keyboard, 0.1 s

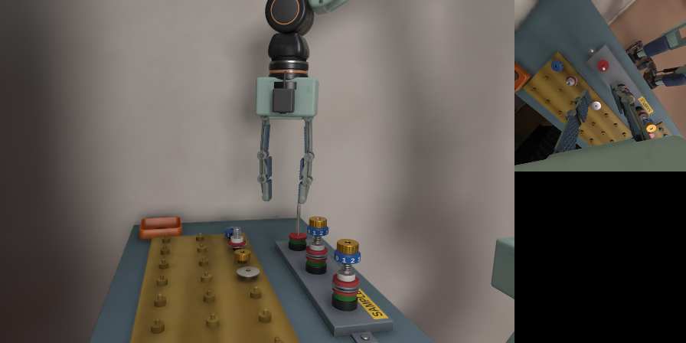R 49 137 641, 0 100 1, 97 1 -22, 48. Base. Camera 1125, 0 17 99, 100 -1 0

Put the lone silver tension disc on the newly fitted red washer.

> a13 f8 s17 q2
